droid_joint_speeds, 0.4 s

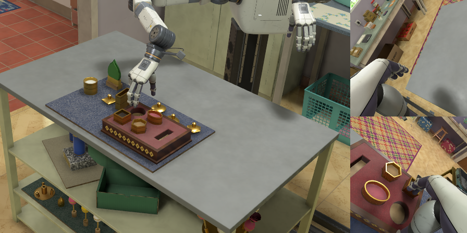R joints 69 83 -73 94 54 -69 67, 528 -588 114, 1 0 -100, 67 -75 0, 90, tips 15 -6 125, 24 99 126, 7 99 126, -10 40 66, -21 39 60. L joints 119 17 -93 115 -99 88 -82, 450 -30 290, 0 0 -100, -100 0 0, 96, tips 15 12 123, 21 -106 124, 4 -106 125, -13 -107 122, -28 -104 102. Torso joints 647. Base. Camera 2107 -820 1087, -82 18 -55, 17 98 7

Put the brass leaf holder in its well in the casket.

[0.06, 0.64, -0.30, 0.28, 0.25, 0.47, -0.32, 0.06, 0.000, 0.000, 0.000, 0.000, 0.000, 0.000, 0.000, 0.000, 0.000, 0.000, 0.000, 0.000, 0.000, 0.000, 0.000, 0.00, 0.00, 0.00, 0.00, 0.00, 0.00, 0.00, 0.00, 0.000, 0.000, 0.000, 0.000, 0.000, 0.000, 0.000, 0.000, 0.000, 0.000, 0.000, 0.000, 0.000, 0.000, 0.000, -0.002, 0.000, 0.000, 0.000]
